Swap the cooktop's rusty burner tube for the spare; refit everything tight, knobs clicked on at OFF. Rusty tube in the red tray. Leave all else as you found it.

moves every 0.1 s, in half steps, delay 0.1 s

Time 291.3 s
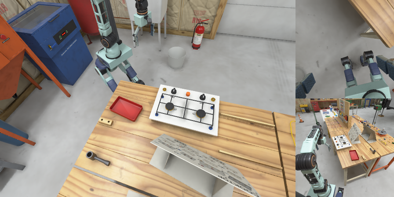C556 R487649474501600500430500428138e410584519

hold
R500496500
R500486500e500486500
R500472500e500468500
R500458500e500458500
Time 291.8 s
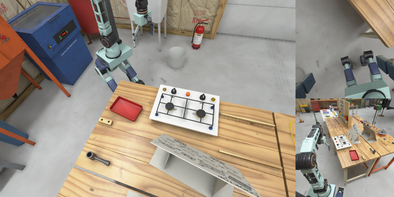C556 R487646474501600500430500428138e410583519

R500448500e500458500
R500450500e500460500
R500458500e500460500
R500462500e500460500
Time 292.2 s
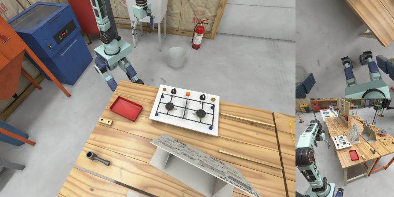C556 R487635474501600499430500428138e410574519

R500460500e500460500
R500460500e500460500
R500462500e500460500
R500462500e500460500
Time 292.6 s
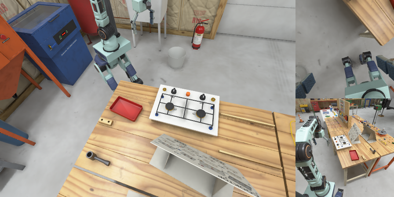C556 R487627474501600500430500428138e410565519

R500462500e500460500
R500462500e500460500
R500468500e500460500
R500480500e500466500
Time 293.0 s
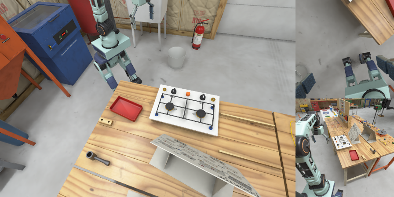C556 R487618474501600500430500428138e410557519

hold
hold
hold
hold
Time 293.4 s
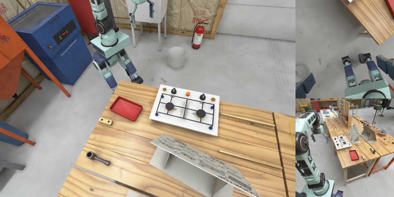C556 R487617474501600500430500428138e410552519

R500498500
hold
B501502499
B502504497
B504506494
B505507492
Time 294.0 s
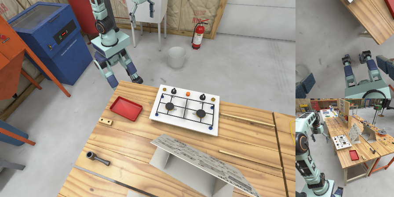C556 R487617474501600500430500429138e411552520

B506509491
B507512490
B509514487
B510516485
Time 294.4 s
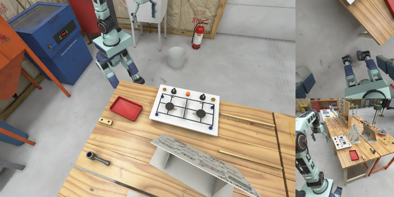C556 R490617473501600500428500431138e416552520

B511518483
B512519482
B514521480
B515523479
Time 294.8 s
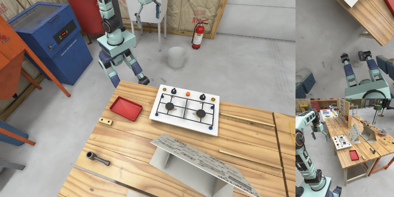C556 R497617471501600500425500434138e424552522

B516524477
B517526475
B518528474
B519529473
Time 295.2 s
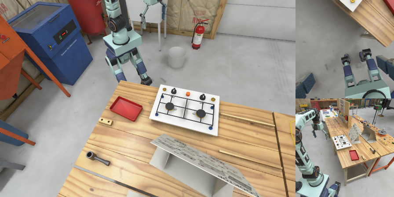C556 R505617467501600499420500440138e436552522

B520531471
B520531471
B521532470
B522534468
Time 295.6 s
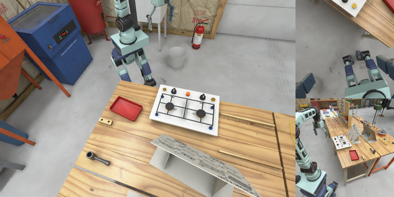C556 R515617461501600499415500447138e451552523

B523535466
B524536466
B524537465
B525537465
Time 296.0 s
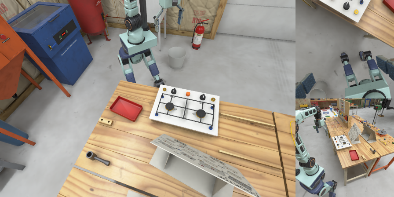C556 R526617453501600499410500456138e469552521

B525538464
B526538464
B526539463
B525539463
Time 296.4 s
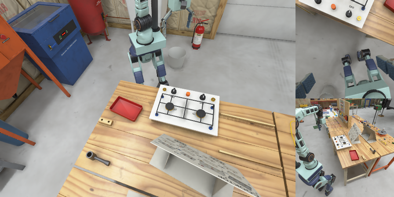C556 R537617444501600499406500466138e487552517

B526540462
B526539463
B527539463
B526539463
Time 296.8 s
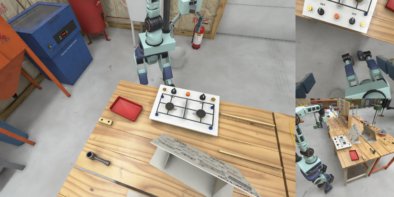C556 R547617433500600499403500477138e506552511

B526539462
B525538463
B526539464
B525538465
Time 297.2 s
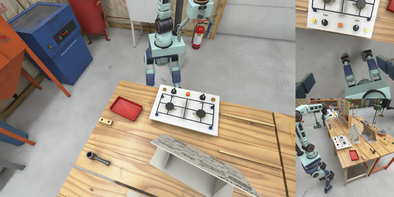C556 R556617419500600499401500490138e528552501

B525537465
B524536466
B523535467
B522535467
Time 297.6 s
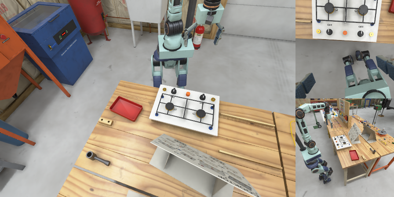C556 R562617408500600499400500499138e540552494

B522534468
B521532469
B521531470
B519529472
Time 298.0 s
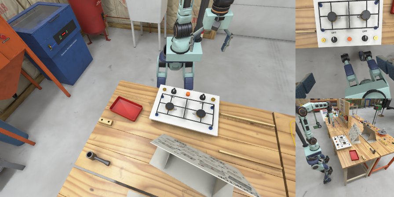C556 R567617396500600499400500509138e554552484

B518528474
B517527475
B516525476
B516524477
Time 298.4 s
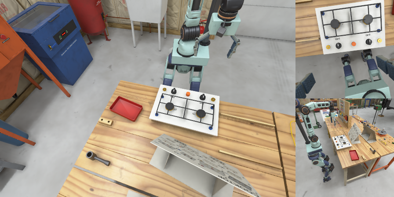C556 R571617386500600499401500517138e564552474

B515522479
B513521481
B511519483
B510517484
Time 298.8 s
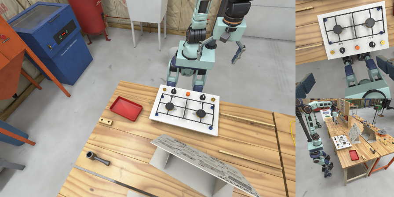C556 R573617377500600499403500523138e572552466

B510515486
B509512488
B507511490
B505509492
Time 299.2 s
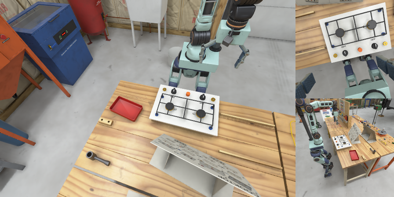C556 R574617372500600499404500528138e577552460

B504507494
B503504496
B502503497
hold
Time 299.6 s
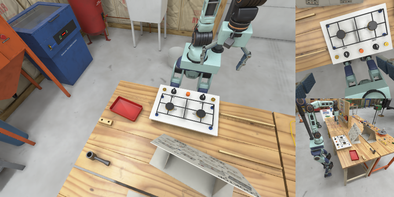C556 R574617369500600499404500530138e579552458

hold
hold
R492518499500500500460
R482540496500500500460
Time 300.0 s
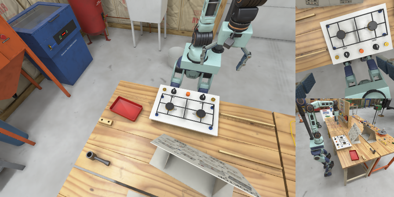C556 R574617369500600499405500530138e579552458

R470564495500500500460
R462580495500500500460
R460588493500500500460
R460592493500500500460
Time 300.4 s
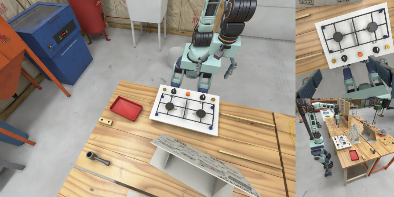C556 R568630368500600500405500530105e579553456

R460592495500500500460
R458592494498500500460
R459592492498502502469
R459588492
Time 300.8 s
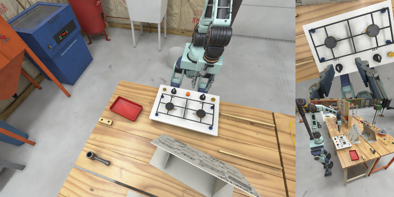C556 R559650367501600500405501530047e577553448

R460586495
R462580495500500500500
R472562496
R482542496
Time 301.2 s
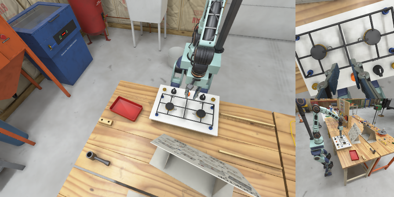C556 R550670365500600500405500530030e574556438

R492518499
hold
hold
R500500500
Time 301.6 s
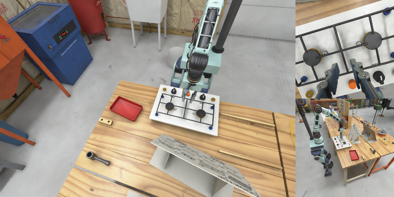C556 R548675365500600500405500531030e573557434

R500502498
R497514488500498500500
R496526480
R497538484500498502500
